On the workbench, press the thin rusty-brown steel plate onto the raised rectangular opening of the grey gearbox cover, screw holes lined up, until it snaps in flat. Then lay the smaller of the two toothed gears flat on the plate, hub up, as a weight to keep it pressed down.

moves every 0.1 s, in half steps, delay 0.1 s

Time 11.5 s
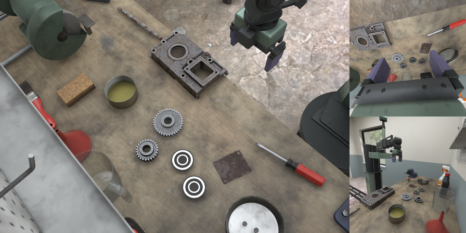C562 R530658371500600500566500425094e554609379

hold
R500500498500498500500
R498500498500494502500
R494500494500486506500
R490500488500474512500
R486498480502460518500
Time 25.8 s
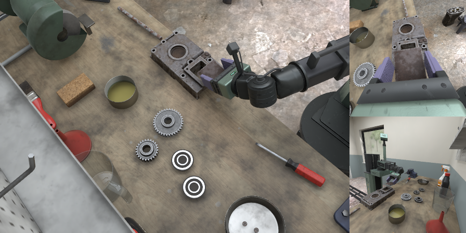C562 R508705393442547567575500566072e559683370

R477508527496500496500
R471510535494500496500
R471512535492500496500
R473514531492500494500
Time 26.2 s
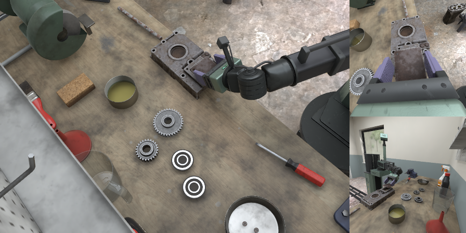C562 R502708399443551564575500566072e553683376

R479514524494500494500
R486512514494500494500
R492512508494500494500
R496510504494500496500
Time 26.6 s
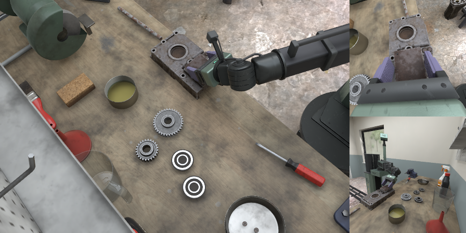C562 R498710403446557562575500566072e548683380

R500508502496500496500
R500506500496500496500
R500506500
R500504500498500498500
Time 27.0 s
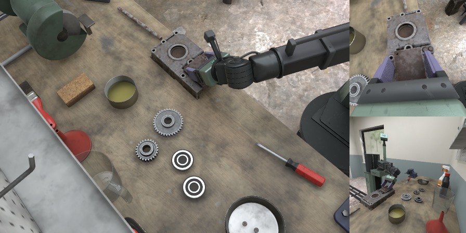C562 R498712403447560560575500566072e548683381

hold
R500502500
hold
hold
R500502500500500500512
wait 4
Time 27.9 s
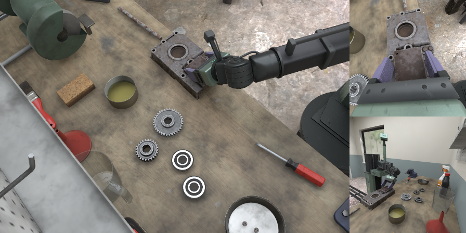C562 R498712403448561560575500566084e548683381

hold
R500498500
R500492500504500504500
R500490500506500506500
R502488498506500506500
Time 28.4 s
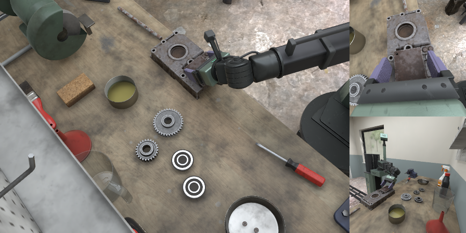C562 R498711403447559561575500566084e548683380

R502490498506500504500
R500496500
hold
R500500500500500500460
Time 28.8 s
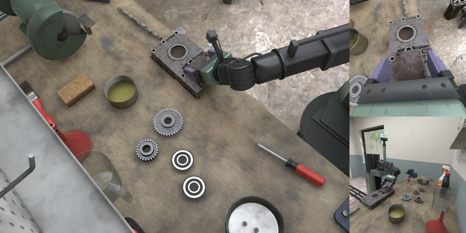C562 R498710403445556563575500566084e549683380

R500500500500500500460
R500500500500500500460
R500500500500500500460
R500500500500500500466
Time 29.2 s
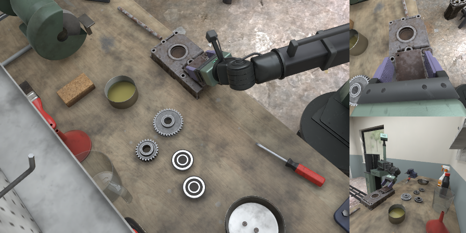C562 R498710403445556563575500566059e549683380

hold
hold
hold
hold
R500506500496500498500
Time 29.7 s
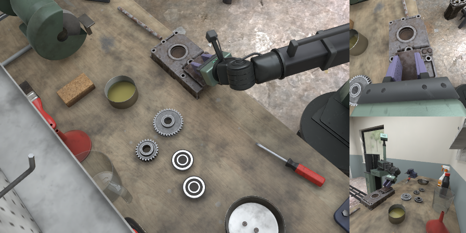C562 R498710403445556563575500566032e549683380

R500512500494500496500
R500510500494500494500
R500508500496500496500
R498508502496500496500
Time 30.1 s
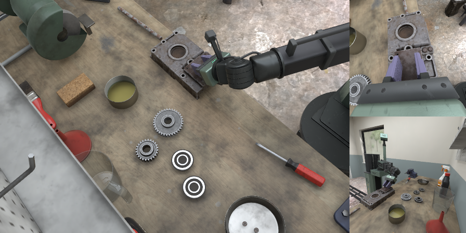C562 R498711403447559561575500566032e548682381

hold
R496508502
hold
R496504500
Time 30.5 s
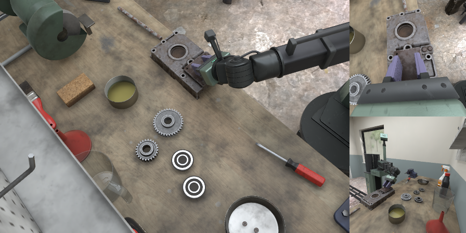C562 R499712403447560560575500566032e548683381

R496502500500500500500
hold
hold
hold
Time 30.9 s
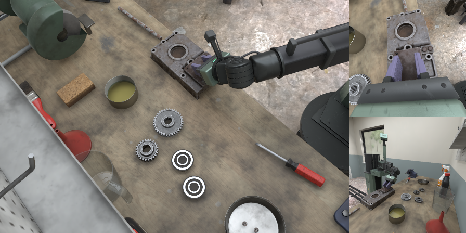C562 R498712403447560560575500566032e548682381

hold
R498500500502500502500
R498494500504500504500
R500488498506498506540
R496482490508496508540
R488482478510492508540
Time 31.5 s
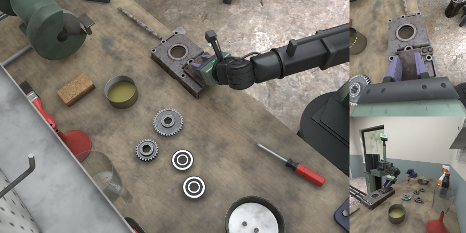C562 R498710403445556562575500567032e549683379

R471484457508482508540
R457488435506470506540
R446492417504462504534
R440494409502458504500
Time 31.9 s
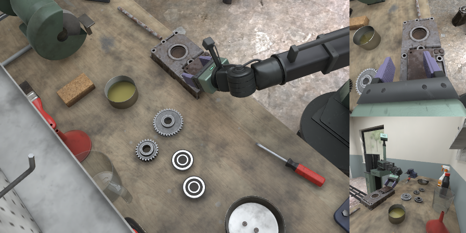C562 R491707391432550554562500578082e547683372

R436496405500456504500
R436496403500456502500
R436496403500456502500
R438496403500454502500
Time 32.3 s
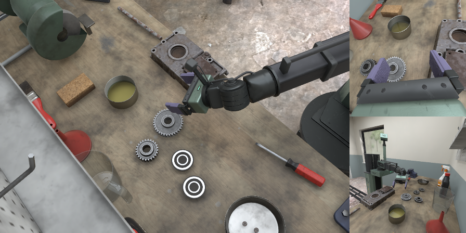C562 R477706370418548531535500594094e539683364

R438496401500454504500
R440496403500456504500
R444496413500460502500
R452496427498464502500
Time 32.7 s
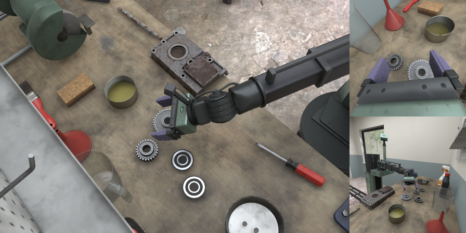C562 R464705349412547503503499600094e529683357

R467498451498476502500
R483498472498486502500
R494498488
hold
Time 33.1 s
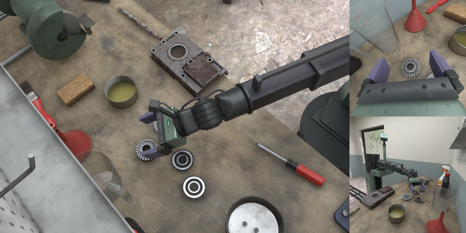C562 R458705340412546489487500599094e524683355

hold
hold
R500506500
R500520500e500518500
R500534500e500534500
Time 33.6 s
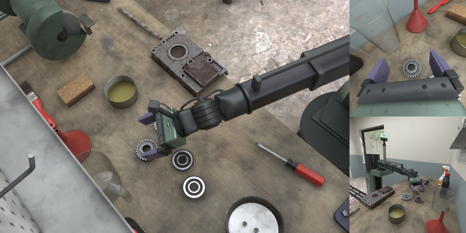C562 R458706340412545488487500599094e524684355

R500544500e498540500
R500544500e500542500
R500532500e500532500
R500514500
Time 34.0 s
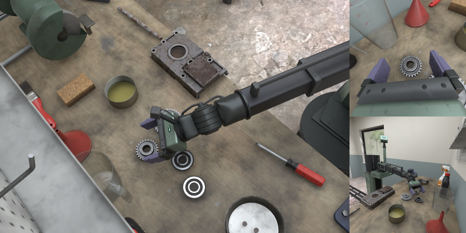C562 R458715340412545488487500599094e524693355

hold
hold
hold
hold
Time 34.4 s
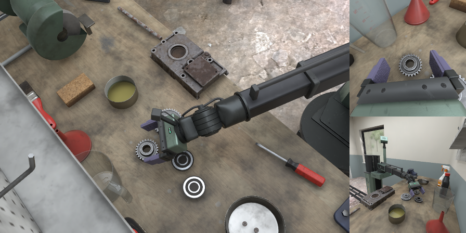C562 R458715340412545488487500599094e524693355

R498504500502500498494
R496508500502500496500
R494512500500500492500
R492518500500500488500
R488524500502500486500
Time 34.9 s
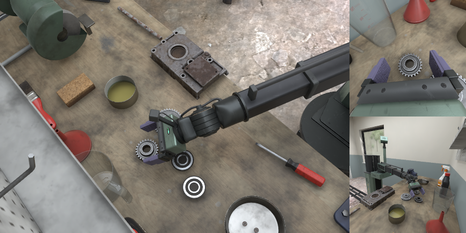C562 R457717340414549489487500599088e522693355

R486526500504500484500
R488524498502500482500
R492520498502500484500
R496516500502500488500
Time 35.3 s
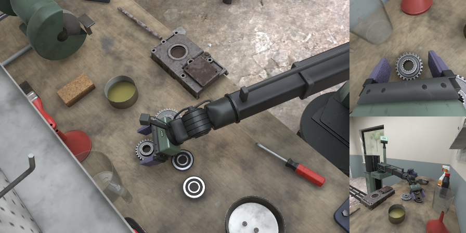C562 R455722339420560489487500599088e516693354

R498512500502500492500
R500508500500500494500
hold
R500502500
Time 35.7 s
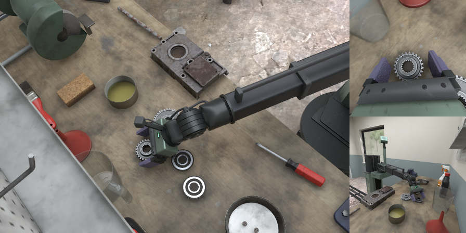C562 R454724339424564490487500599088e514693354

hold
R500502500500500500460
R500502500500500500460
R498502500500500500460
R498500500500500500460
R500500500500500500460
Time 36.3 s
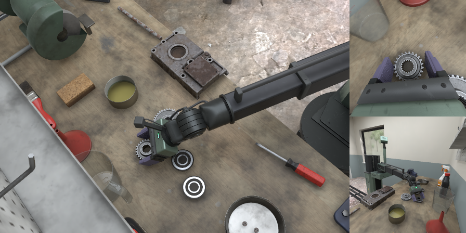C562 R454725339424564490487500599068e514693354

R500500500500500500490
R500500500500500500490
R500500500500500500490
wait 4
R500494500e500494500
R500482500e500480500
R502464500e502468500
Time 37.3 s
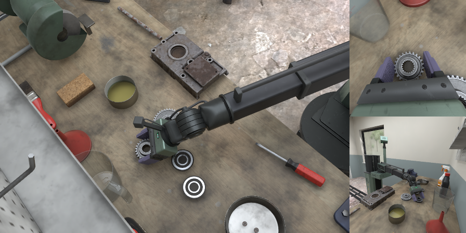C562 R454723339424564490487500599068e514692354

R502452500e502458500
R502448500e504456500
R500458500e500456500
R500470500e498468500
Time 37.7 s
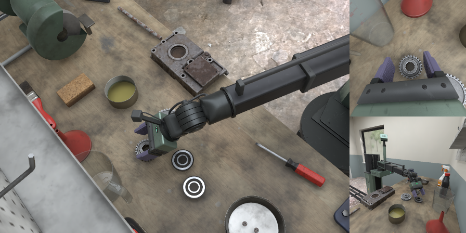C562 R454713339424564490487500599069e514682354

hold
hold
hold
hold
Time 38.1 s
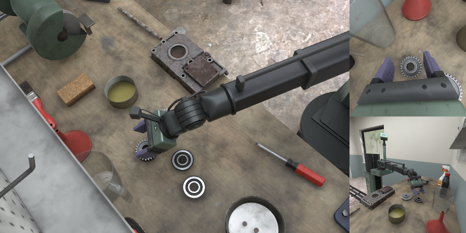C562 R454712339424564490487500599068e514680354

R500500500500500500522
hold
hold
hold
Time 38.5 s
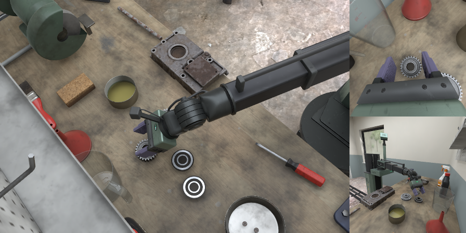C562 R454712339424564490487500599076e514680354

hold
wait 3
R500502500
R500512500e500512500
R500528500e500528500
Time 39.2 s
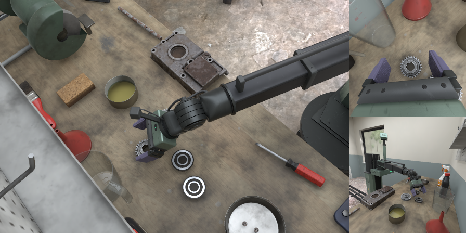C562 R454712339424564490487500599090e514681354

R500544500e498540498
R500550500e496544498
R500546500e498544500
R500534500e500536500
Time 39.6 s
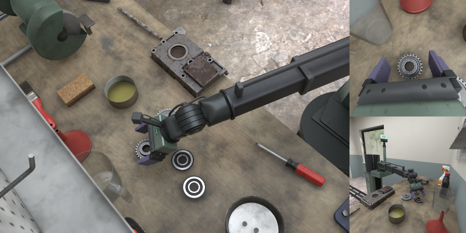C562 R454721339424565490487500599090e514691354

R500516500e500518500
hold
hold
R500500500500500500460
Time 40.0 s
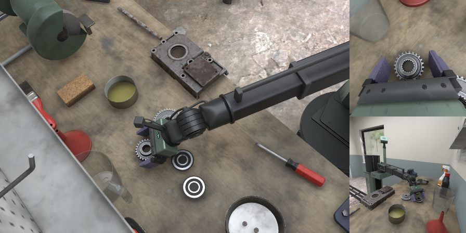C562 R454724339424564490487500599090e514693354

R500500500500500500460
R500500500500500500460
R500500500500500500460
R500500500500500500460
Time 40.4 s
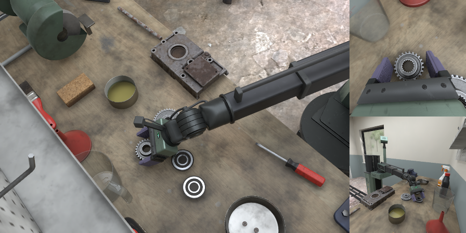C562 R454724339424564490487500599068e514693354

R500500500500500500490
R500500500500500500490
R500500500500500500490
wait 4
R500498500
R500484500e498484500
R500466500e500466500
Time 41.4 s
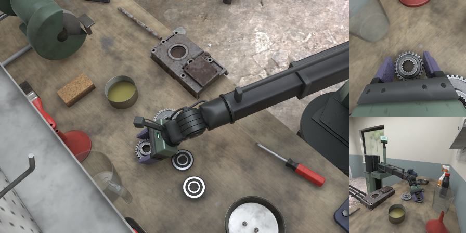C562 R454723339424564490487500599068e514692354

R500452500e502458500
R502448500e504456500
R502452500e502456500
R500464500e500464500
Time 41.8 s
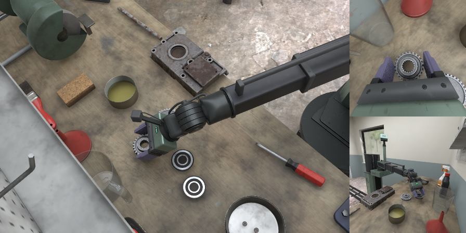C562 R454713339424564490487500599068e515682354

R500482500e498482500
hold
hold
hold
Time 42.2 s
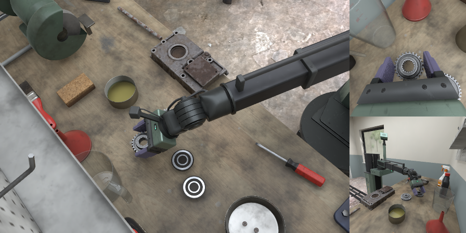C562 R454711339424564490487500599068e514679354

hold
R504494504500500504500
R508490508500500508500
R520480520498502514500
R533472531498506518500
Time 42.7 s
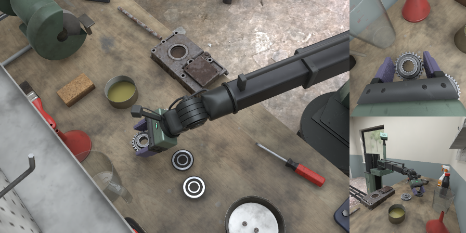C562 R455709341422561490487500599068e518679356

R551474549498508518500
R563482565498510514500
R572490576500512508500
R578496582500512502500
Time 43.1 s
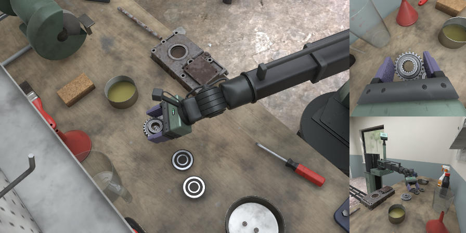C562 R467705353415552494494500600068e534680366

R580500586500512500500
R582500586500514500500
R580500586500514500500
R580500586500514498500
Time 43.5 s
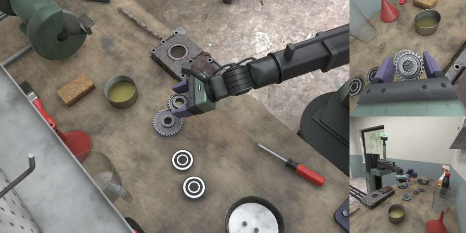C562 R484704372414551502503500600068e552680380

R580500586502514498500
R580500584502514500500
R574500578500514500500
R563502569500512500500
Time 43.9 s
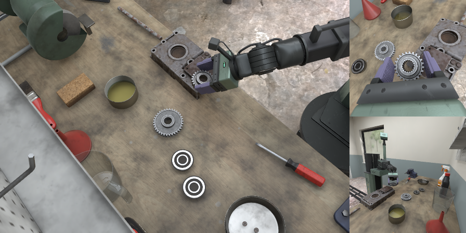C562 R502704390415552511513500599068e569679392

R543502547500508500500
R525502525
R510502512
R502500504
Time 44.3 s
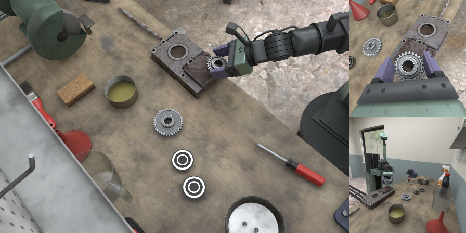C562 R510705399416552515518500598068e576680397

hold
hold
R496500500
R490502502500502498500
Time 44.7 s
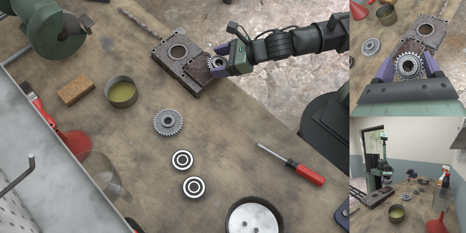C562 R510705399416552515518500598068e575680397

R478506504500502496500
R468508507500500494500
R460510509498498492500
R460512509498500490500
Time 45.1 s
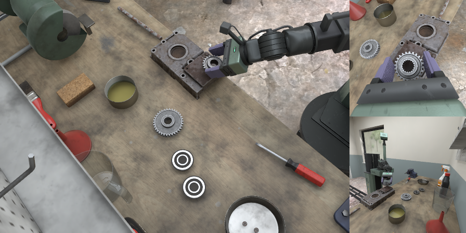C562 R504706400418555515518500598068e567680398

R468514507498500490500
R478514504498500488500
R488512502498500490500
R496510500498500492500
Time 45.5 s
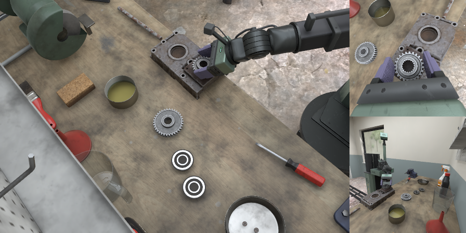C562 R497709402422562514518500598068e560679399

R500508500500500494500
R500508500500500496500
R500504500500500498500
R500502500500500498500
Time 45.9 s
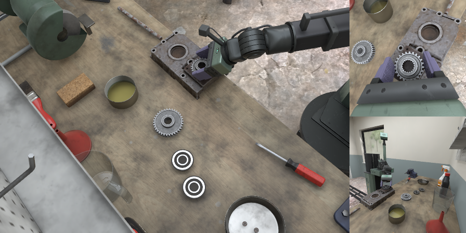C562 R497711402425565514518500598068e558680399

hold
hold
R500502500500500498520
hold
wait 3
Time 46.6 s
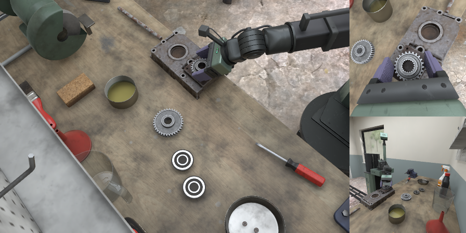C562 R497711402425565514518500598087e558680399

hold
R500498500500500500506
R502494500500500504500
R508488500502500508500
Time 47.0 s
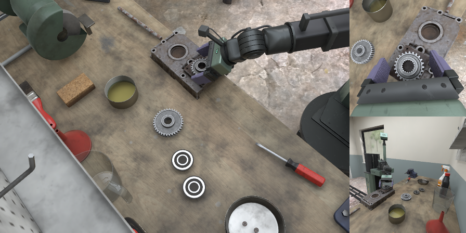C562 R497711402425564514518500598094e559680399

R514480498502500514500
R524474495502500518500
R538472491504500520500
R554474489504500518500
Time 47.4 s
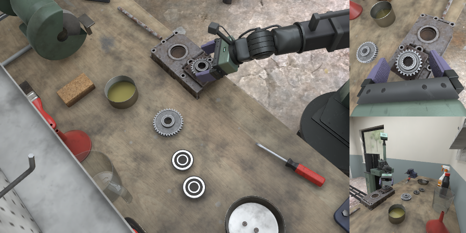C562 R503706401417554515518500598094e568680398

R564478489502500514500
R558484489502500510500
R538490491502500506500
R518496496
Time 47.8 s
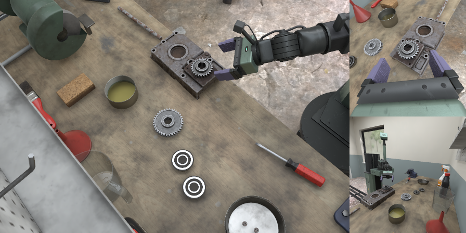C562 R514702399413547516518500598094e581680396

hold
hold
hold
R500494500
R500482500e500482502
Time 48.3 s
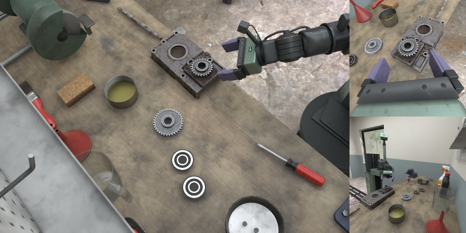C562 R515702398413547516518500598094e582679396

R500466500e500468502
R500454500e502458502
R500444500e504456500
R500442500e504456500
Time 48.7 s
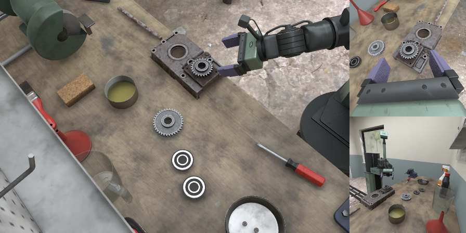C562 R515694398413546516518500598094e582671396

R500446500e502456500
R500454500e500456502
R500468500498500496500e498462502
hold
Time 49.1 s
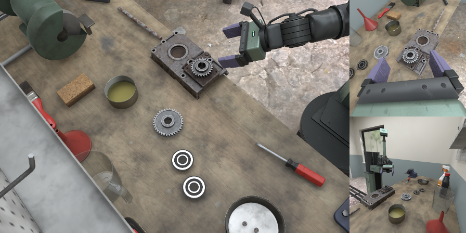C562 R515684398413546516518500598094e582661396

hold
hold
hold
hold
